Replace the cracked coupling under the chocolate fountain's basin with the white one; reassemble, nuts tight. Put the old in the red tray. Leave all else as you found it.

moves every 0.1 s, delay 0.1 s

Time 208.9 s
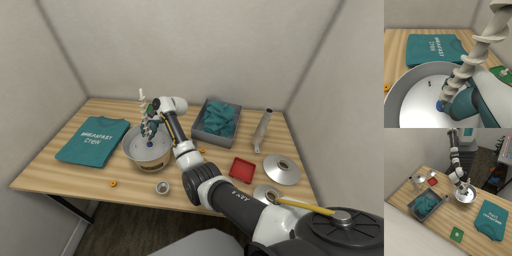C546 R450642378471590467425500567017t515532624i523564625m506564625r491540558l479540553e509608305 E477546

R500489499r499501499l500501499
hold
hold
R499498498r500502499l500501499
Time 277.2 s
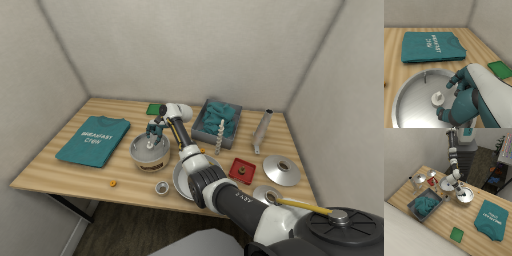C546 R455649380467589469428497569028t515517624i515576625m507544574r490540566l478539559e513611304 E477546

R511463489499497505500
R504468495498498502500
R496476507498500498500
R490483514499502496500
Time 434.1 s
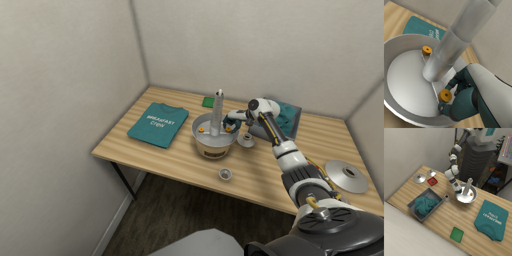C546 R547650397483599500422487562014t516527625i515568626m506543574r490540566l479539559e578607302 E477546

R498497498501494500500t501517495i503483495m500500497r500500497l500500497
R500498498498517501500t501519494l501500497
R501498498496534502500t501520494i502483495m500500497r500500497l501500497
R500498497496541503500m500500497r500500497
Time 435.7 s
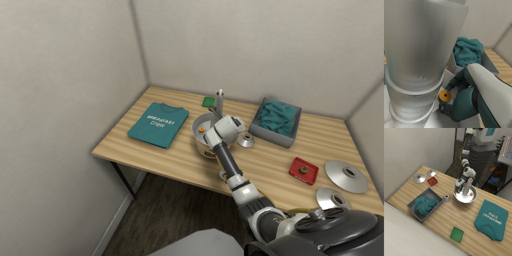C546 R548650396492593536583486554013t514528624i515566625m506544564r490541556l478541551e547627288 E477546

R501498501497476497500t500497500i500504500
R502498501495454495500t501497500
R503498501496446494500
R501498501497447494500
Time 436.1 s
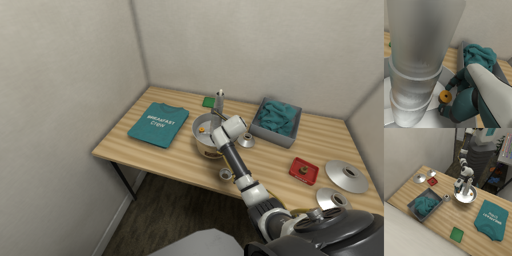C546 R548650397483595525547486587018t514524624i515570625m506543564r490541557l478540552e562625286 E477546

R499498501498450495500
R498497501499452495500t501499500m500500503r500500502l501500502
R499498500500454495500t501498500m500500506
R499498500501456495500i500501500m500500506r500499506l501499505
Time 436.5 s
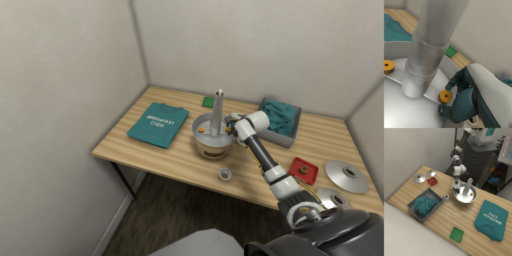C546 R547650397479597510482486597019t515523624i515570625m506543567r490541559l478540553e578616290 E477546

R499498501502457495500t500502500i499499500m500500507
R499497501503457496500t500505500i499496500r500499506l500499505
R499497500503457496500
R499497500504458497500t500505500i500495500m500501501
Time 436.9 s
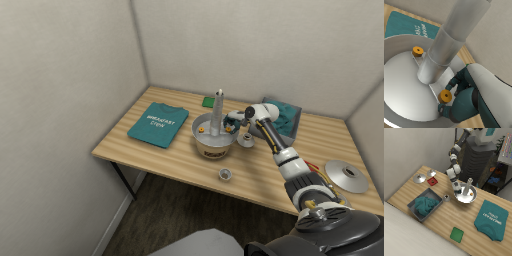C546 R547650397483598501430487570014t515527624i515568625m506543574r490540565l478539559e579608301 E477546

R498497499503471499500t501504499i501495499
R498497498502486500500t501511497i502488497m500501498r500501498l501500498
Rt501519494i503482494m500500497r500500497
R499497498t501520494i503482494m500500497l501501497
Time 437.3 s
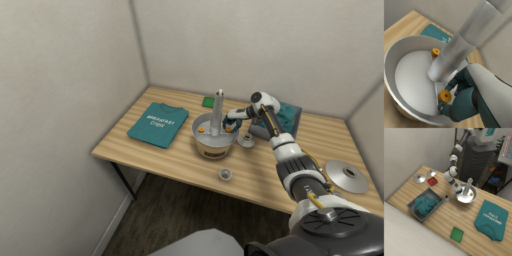C546 R547650397483599499414486549012t516528624i515566625m506544572r490540564l479539558e575604308 E477546

Rt501520494i503482494m500500497r500500497
R499497499499506500500m500500497r500500497l501500498
R499498498498522501500m500500497r500500497l500500498
R500498498497536502500m500500497r500500497l500500498
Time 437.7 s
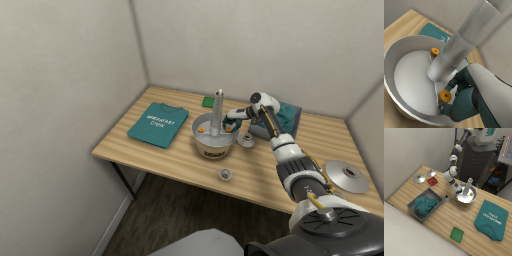C546 R547650397483599499417487554011t515528624i516565625m506544569r490540562l479540556e575605307 E477546

R500498497497542504500
R500498498497542505500t504520494m500500497r500501497l500501498
R500498498498542505500
R499498498499542505500t505519494m500500497r500501498l500501498
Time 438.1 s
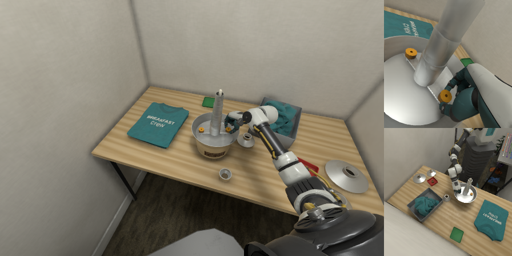C546 R547650397480598505460487591011t513529624i516565625m506544566r490541558l479540553e580612295 E477546

R499498497500544506500
R499498497501546506500m500501498r500501499l500501499
R499498497501547506500
R498498498502548505500
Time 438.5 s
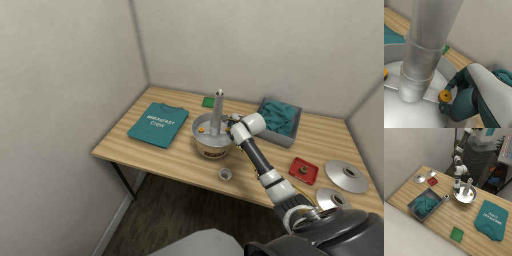C546 R547650396479596520528486595011t514529624i516565625m506545563r490542557l478542552e568623286 E477546

R498498498503549505500r499501499l500500499
R498498498504548504500
R498498498503540503500t502510498i501491498
R498498499502525501500t500501500i501500500r501499501l500500501
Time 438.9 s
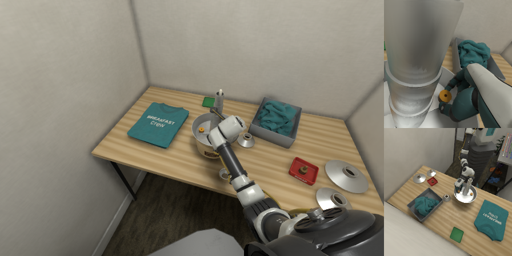C546 R548650396490593535580486559012t514529624i516565625m506545563r490542556l478542551e548627288 E477546

R500498500500499499500t500498500i500502500
R502498500497470497500t501496500i500504500
R503498501495452495500
R502498501496446494500
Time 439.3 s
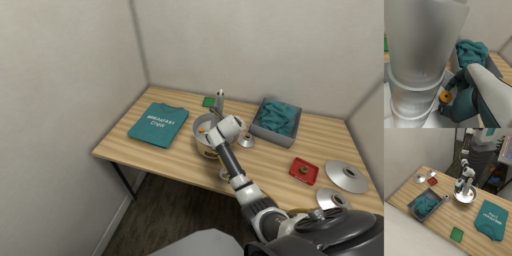C546 R548650397485595528560486579018t514524624i516569625m506545563r491541557l478542552e557626286 E477546

R500498501497448494500
R499498500499450494500
R498498500500453495500t500499500m500499503r500500502l500500501
R499498500500454495500m500499507r499499504
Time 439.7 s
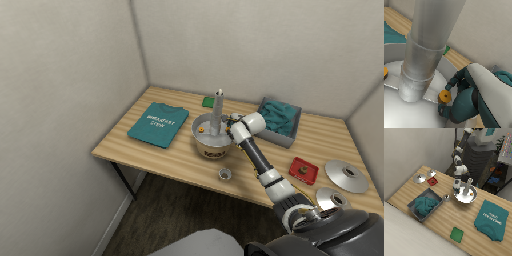C546 R547650397479597513495486599019t514524624i516570625m506545563r491541557l478542552e576618288 E477546

R499498501501456495500i499501500m500498507l501497504
R499497501502457495500t501504500i499497500m500500509r499499507l501497507
R499498500502457496500t501505500i499496500
R499497500503457497500i500495500r500500504
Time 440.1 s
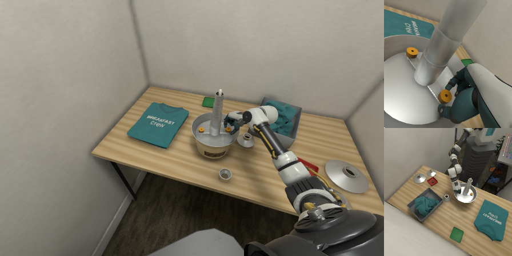C546 R547650397481598504445487582016t515525624i515569625m506543572r490540563l478539557e580612295 E477546

R498497500504460498500t500502500i500498500
R497496499503474499500t500508498i501491498m500500498r500500499l501501499
R498497498501491499500t501514496i502486496m500500497r500500497l501501497
R500498498499515500500t501512497i502489497m500500497
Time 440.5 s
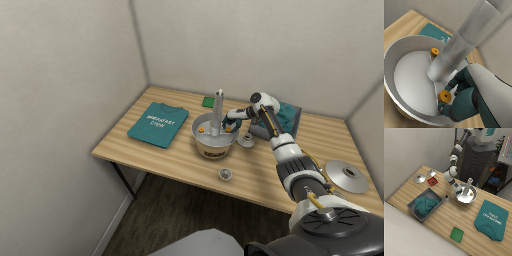C546 R547650397483599499415486550013t515527624i515566625m507544573r490540565l479539559e575604307 E477546

R500498497497532502500m500500497r500500497l501500497
R500498497497541504500t500512497m500500497r500500497
R500498497497542505500t501514496i501487496m500500497l500500498
R500498498498542505500t503515495i502485495m500500497r500500497l500500498
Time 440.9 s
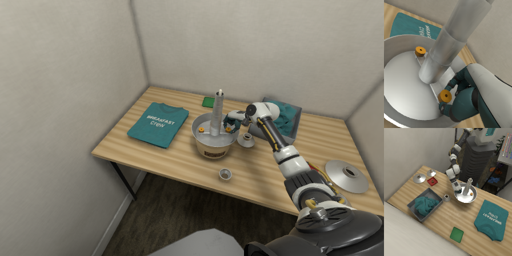C546 R547650397480598504449487585012t514528624i516566625m507544569r490540561l479539555e580611296 E477546

R499498498499543505500t504517495i502483494m500500497l500500498
R499498498500543505500t504518495i503482494m500500497r500501497l500501498
R499498497500545505500m500500497l500501498
R499498497501547505500i502483494m500500497r500501498
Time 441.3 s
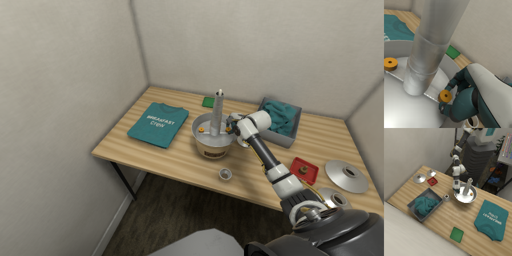C546 R547650397478596515507486599011t515529624i516565625m507544565r490541558l479540552e573620287 E477546

R498498497502549505500
R498498497503548505500m500501498r500501499l500501499
R498498498504548504500
R497498498504544503500t502512497i502489497m500501500
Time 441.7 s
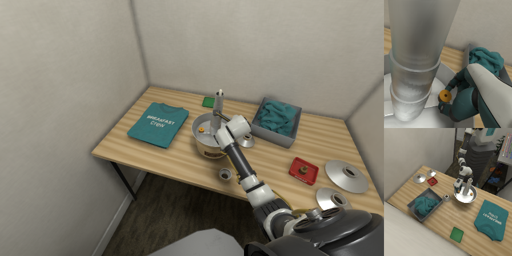C546 R548650396486594531567486573012t516528624i515565625m507545563r490542557l478541551e554627286 E477546

R497497498503530502500t500503499i500498499m500499501l500499500
R499497499501508500500t500499500i500502500r500499500l500499501
R502498500498478497500t500496500i500503500
R503498501496456495500i500503500
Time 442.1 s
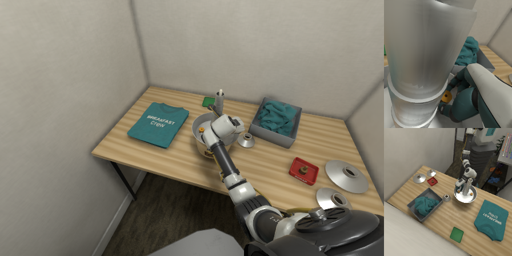C546 R548650396492593535581486557014t514527624i515567625m507544563r490541557l478540552e547627288 E477546

R502498501496447494500
R501497501497447494500t500499500i500501500
R499498501498450494500
R498497501499452494500t500498500m500500504r500500502l501499502
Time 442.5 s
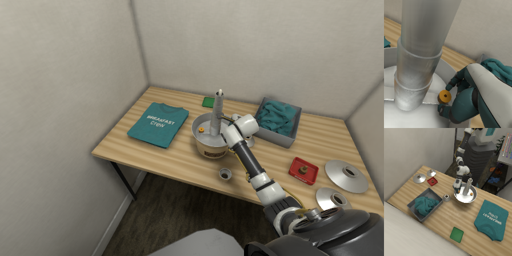C546 R547650397480596517516486598018t515524624i515570625m507544564r490541557l478540552e571622287 E477546

R498498500500454495500i500501500m500500506r500501505l501499504
R499498500501455495500m500499507r500500505l501499503
R500498500502457495500m500500506
R499497500502457496500t500505500i500497500m499500505r500499505l500500504
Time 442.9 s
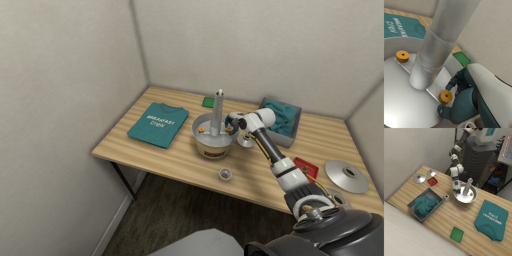C546 R547651397480598506462486591019t515523624i515571625m507543570r490541562l479539555e579614292 E477546

R499497500503457496500l500500504
R498497500504458497500
R498497500503469498500t500504500i500497500
Rt500499500i500496500
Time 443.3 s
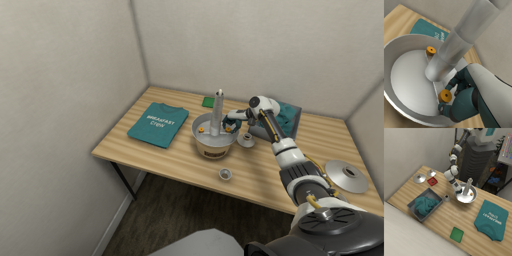C546 R547650397484599499416487552014t515526624i515568625m506543574r490540566l478539559e575605307 E477546

R499498498499508501500
R500498498497528502500t500505499
R501498497497540503500t501514497i502491497m500500498r500500497l500500498
R500498497497542504500t502519495i502484495m500500497l501500497
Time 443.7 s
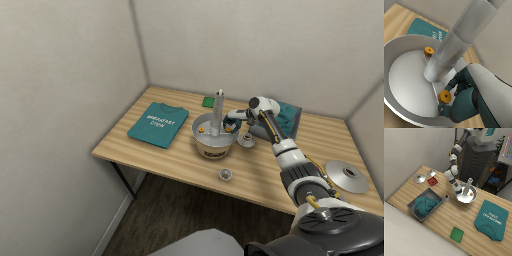C546 R547650397482598500429487569014t515526624i515567625m506543574r490540566l478539559e577607303 E477546

R499498497498542505500t503519495i503482494
R499498498499542505500i502481494m500500497r500500497l501501497
R499498498500542505500m500500497
R499498498500544505500m500500497r500500497l500500498
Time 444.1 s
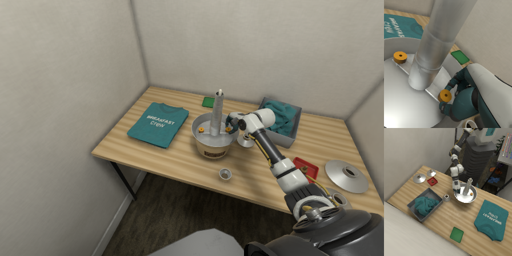C546 R547650397479597509479486597011t514529624i516566625m506543570r490540562l479540556e579615291 E477546

R498498498501547505500t504518494m500500497r500500497l500500498
R498498498502548505500
R498498497503549505500m500500497r500501497l500501498
R498498498503548505500
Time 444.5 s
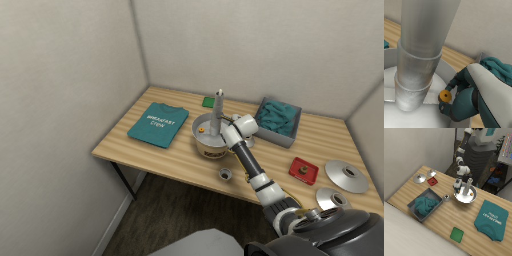C546 R547650396481595524543486589011t515529624i515566625m506543567r491540559l479540553e566624286 E477546

R498498498504547504500t502515496i502485496
R498498498503535502500t501506499i501495499m500500501r500500501
R498498499502517500500t500499500i500501500r500499501l500499501
R501498500499487498500t500497500i500503500
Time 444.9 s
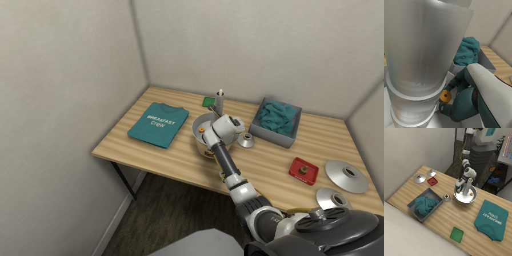C546 R548650396493593536584486553013t514527624i515566625m506543566r491540558l479541552e546627288 E477546

R502498501496461496500t501496500i500504500m500500501
R503498501495448495500
R501498501496446494500i500501500
R499497501498449494500t500499500m500500501r500500501l500500501
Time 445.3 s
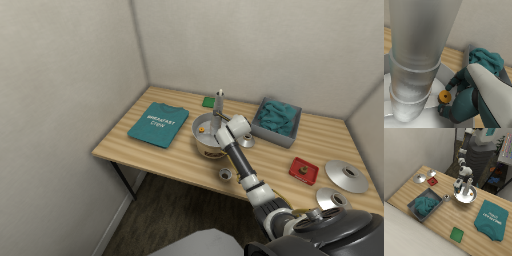C546 R548651397482595524546486588018t515524624i515570625m506543566r491540559l478540553e559626286 E477546

R498497500500451494500t500499500i500501500m500500504r500500502l501500503
R498497500500453495500m500500506r499501504l500499504
R499498500500455495500t500499500m500500502r499500504
R499498501501456495500m500500502r500500504l500500504
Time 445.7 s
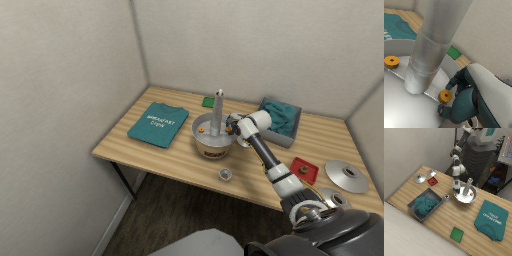C546 R547650397479597510481486597019t515523624i515571625m506543571r490540562l479539556e577617289 E477546

R499498501502457496500t500505500i500496500m500501503r500500504
R498497500503457497500
R498496500504457497500i500496500
R498496500504465498500t500503500i500496500
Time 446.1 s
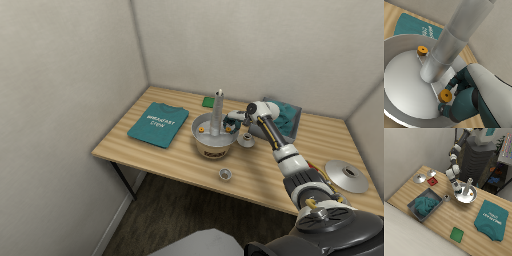C546 R547651397482598500429487569015t515527624i515569625m506543574r490540566l478539559e579609300 E477546

R498497499503480499500t501506499i501494499r500500499
Rt501513496i502487496m500500497r500500497l500500497
Rt501520494i502482494l501500497
Rm500500497r500500497
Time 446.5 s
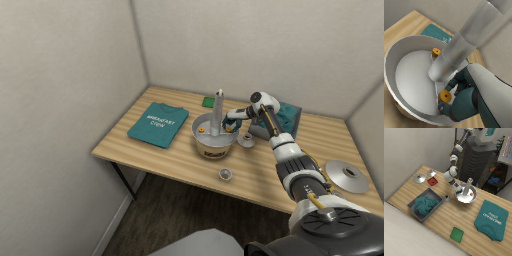C546 R547650397484599500414486549012t516528624i516566625m506544572r490540564l478539558e575604308 E477546

R499497498500502500500t501519494i502482494m500500497r500500497l501501498
R500498498498516501500i503482494m500500497l501500498
R500499498496532502500m500500497r500500497l500500498
R501499498496541503500m500500497r500500497l500500498
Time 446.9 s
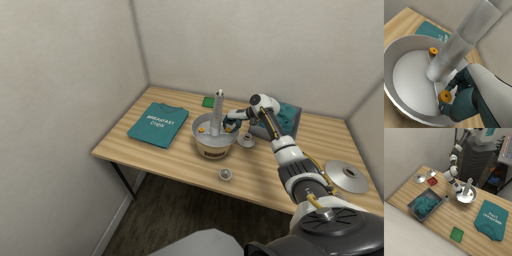C546 R547651397483599500426487566011t515529624i515565625m506544568r490540561l479540555e578607302 E477546

R500498498498542504500
R500498498498542505500m500500497r500501497l500501498
R500498498499542506500
R500499498499542505500m500500497l500501498
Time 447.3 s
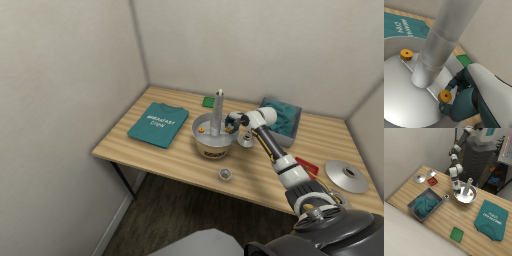C546 R548650397479597508475487596011t515529624i515565625m506544565r490541557l478541553e579615291 E477546

R499499497500545505500
R499499497501547505500m500501498r499501499l500501499
R499499497502548505500
R499499497503548505500
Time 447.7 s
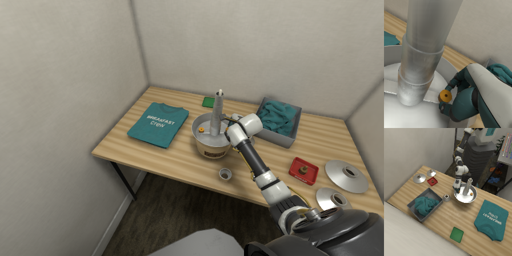C546 R547651396481596522538486592011t514529624i515565625m506545563r490541556l478542551e565624286 E477546

R499499497504549504500t503519494r500502499
R498498498504545503500t502513496i502487496r500501500
R498498498503531502500t500504499i500496499
R500498499501511500500t499499500i500501500r500499500
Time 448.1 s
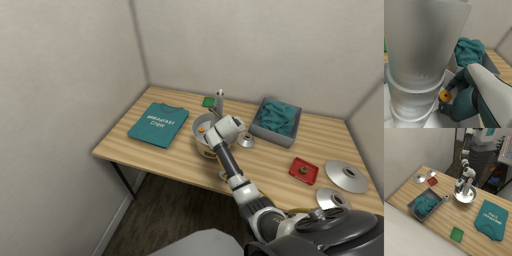C546 R548651396491594534581486558012t515529624i515566625m506545562r490543556l478542551e549627287 E477546

R502498500498481498500t500497500i500503500r500499500
R503498501496457496500t500497500i500504500
R503498501497447495500
R501497501498446494500t500499500i500501500
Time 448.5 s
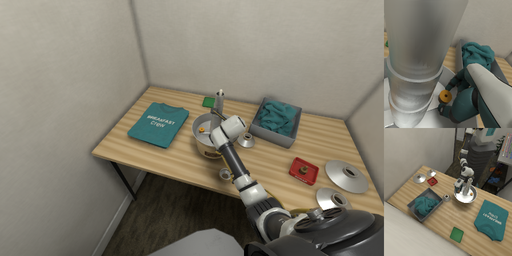C546 R548651397485595528559486580018t515525624i515569625m506545562r490542556l478542551e555627287 E477546

R499496501499448494500
R498496501499451494500t500499500m500500501r500500501
R498496501500453495500t500498500m500499505r500499502l500500503
R498497501501455495500i500501500m500499506r500499506l501498505
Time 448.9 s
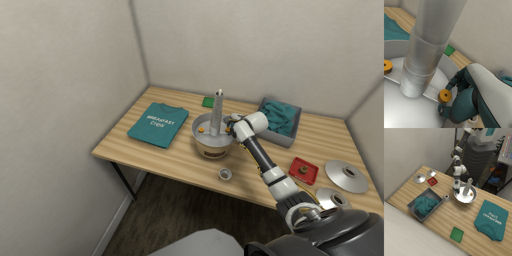C546 R547651397479597510486487598019t514524624i515570625m506545564r490541557l478542552e577617290 E477546

R499496501502456496500m500500506r500499504l501497504
R499496500503457496500t501504500i500497500m500500508r500500507l501498506
R499496500504457497500r500500505
R498496500504457497500
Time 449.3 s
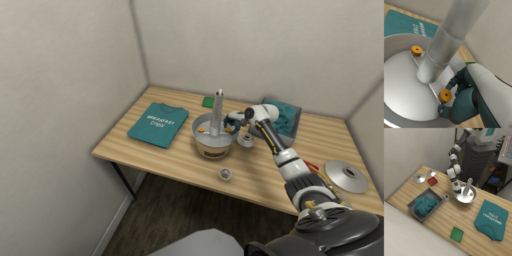C546 R548651397482598502438487577017t515525624i515569625m506544572r490540563l479539558e580610297 E477546

R498496500504467498500t500503500i500501500
R497496499502483499500t500501500i500497500
R499498498500506500500t500508498i501491498m500500498r500500498l500500498
R500498498497527502500t501516496i502484496m500500497r500500497
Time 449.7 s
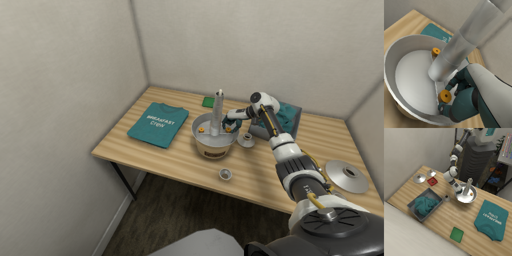C546 R547650397484599499414487550015t515526624i515568625m506544574r490540566l479539560e575604308 E477546

R501499497497539503500t502519494i503483494m500500497l501500497
R500498497497542504500t503519494i503482494m500500497r500500497
R500498497498542505500t503518495i503481494m500500497r500500497l501501497
R499498498499542505500t503517495m500500497
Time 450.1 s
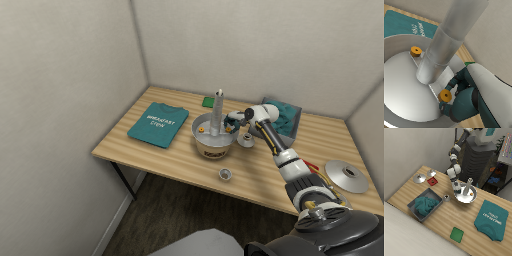C546 R547651397480598505458487590011t514529624i516566625m507544570r490540562l479539556e580612294 E477546

R499498498499542505500m500500497r500500497l500500498
R499498497500544505500m500500497l500500498
R499498497501546505500m500500497r500501497l500500498
R498498497502548505500
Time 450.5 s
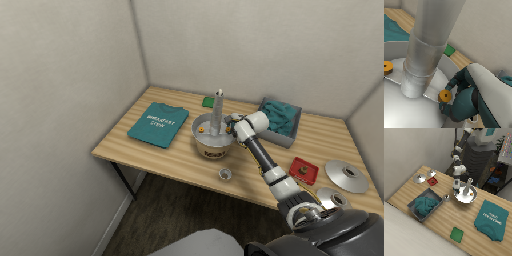C546 R548651396478596515509486599011t514529624i516566625m507544567r490540559l479540554e575619288 E477546

R498498498503549505500t504517495m500500497l500501498
R497498498504548504500
R497498498504547504500t505515496i502484495m500501498r500501499
R497498498503536502500t502507499i500494499m500500501l500500501
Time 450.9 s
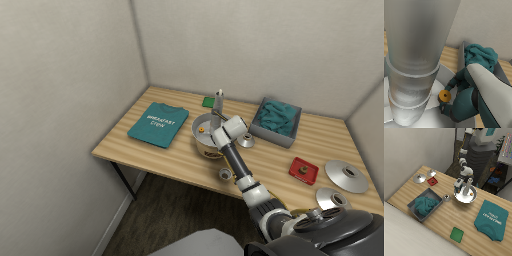C546 R548651396488594533574486566011t513529624i516565625m507544563r490541557l479541552e551627287 E477546

R498498499502520501500t501500500i500501500r500500501l500499501
R501498500499491498500t501497500i500503500r500499501
R502499501496463496500t502497500i500504500m500500501
R503498501496448495500
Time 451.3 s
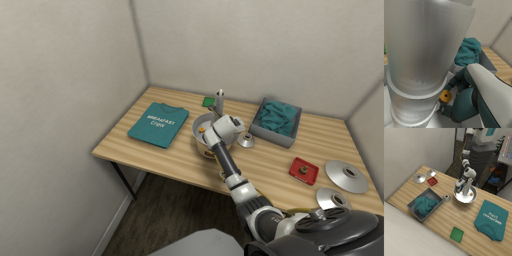C546 R548651396490594533576486564015t512526624i516568625m507544565r490541558l478540553e548627288 E477546

R501497501497447495500i500501500
R500497501498448494500i500499500
R498497501499451494500
R498497501500453494500t501498500i499500500m500499504r500500502l501500502
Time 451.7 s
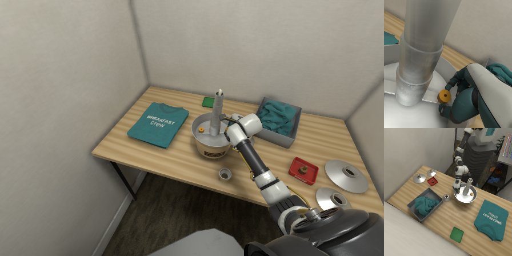C546 R548651397479596517514486598017t513525624i516569625m507544565r490541558l478540553e569623287 E477546

R498498501501455495500i499501500m500500506r500498503l500500502
R499498501502457495500i499502500m500500506r500499505l500499505
R499497500502457496500t501504500i499496500m500500506r499500507l500499506
R499497500503457496500
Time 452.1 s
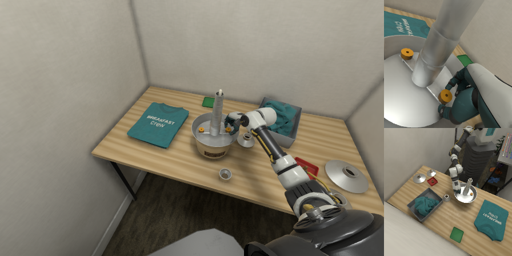C546 R547651397481598505454486588019t514523624i515570625m507544571r491539562l478539556e580613293 E477546

R499497500504457497500i500495500
R498497500503464498500t501503501i501500500
R497496499502478499500t501503499i501493498m499500500r500500499l501500499
R499497498500498500500t501508498i502488497m500500497r500500497l501500497
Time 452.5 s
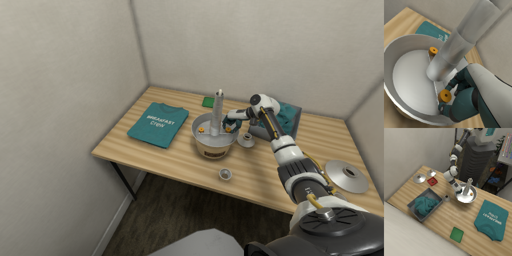C546 R547651397484599499415486552014t515527625i515568626m507543574r490540566l478539560e576605306 E477546

R500498497498521501500t501513496i502485496
R501498497497536502500t501514496m500500497r500500497l501500497
R501498497497542503500t502515496i501486496m500500497r500500497l501501497
R501498498498543504500t506517495i502483494m500500497
